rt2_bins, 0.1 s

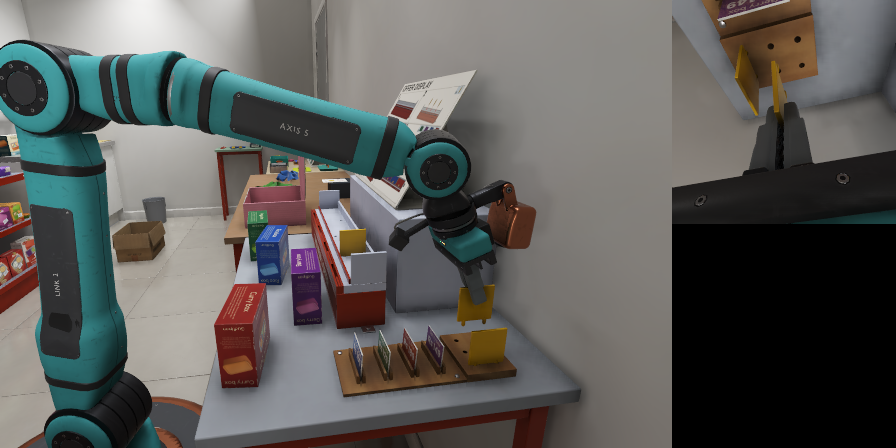R 739 5 117, 36 8 -93, -21 98 0, 3. Camera 563 -544 399, -8 95 -29, 100 7 -2

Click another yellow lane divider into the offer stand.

0 113 134 138 128 128 128 255
